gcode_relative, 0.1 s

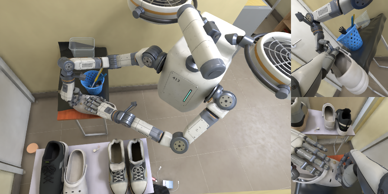R 357 -421 76, -28 21 -94, 96 15 -26, 0, tips 18 38 106, 18 58 110, 7 44 66, -10 42 59, -22 41 54. L 321 -295 35, 8 -41 -91, -5 91 -41, 32, tips 55 -104 74, 27 -144 96, 4 -158 96, -18 -145 97, -40 -124 85. Camera 587 52 931, -48 -20 -85, -57 81 13

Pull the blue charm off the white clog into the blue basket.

T1 G91 G1 X0.3 Y-0.2 Z0.9
T1 M100 (thumb) 0.0 1.1 -0.9
T1 M100 (middle) 0.0 0.0 -1.0
T2 G91 G1 X0.0 Y0.0 Z0.0 A0.0 B0.0 C0.0 S16.8
T2 M100 (middle) 0.1 -1.0 -1.0
